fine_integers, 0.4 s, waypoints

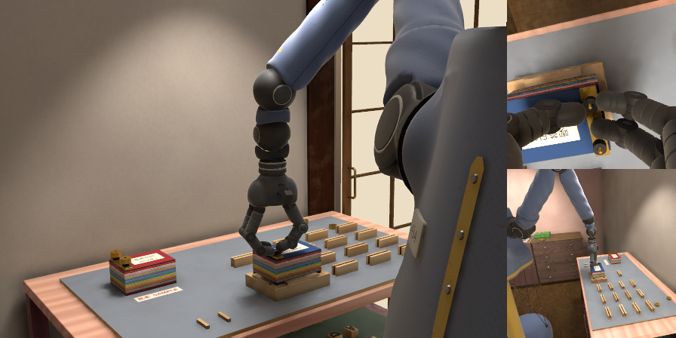R 246 -695 107, 0 0 -100, 97 25 0, 6, tips 0 -17 159, 15 13 160, -15 10 159. Base. Camera 381 585 552, -7 -98 -20, -100 8 -2
24606,-69472,10739,19180,24842,29,631,0,-1710,15879,1517,1350,16020,-1517,993,15889,0,0,0

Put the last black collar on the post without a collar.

24606,-69495,10728,19177,24836,38,910,0,-1815,15877,1517,1552,16019,-1517,1094,15889,4,0,-1
